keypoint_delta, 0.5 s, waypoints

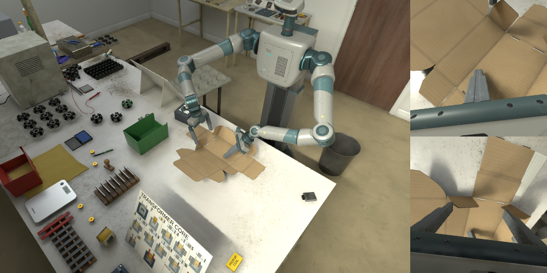R -16 1145 1153, 25 97 -7, 60 -10 79, 128. L 117 1215 1047, -64 77 -5, -7 1 100, 0. Base. Camera 2015, 0 71 71, 100 1 0

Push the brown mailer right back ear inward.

R526506543520501501512491495 L498520500505504501505504501 B500500500
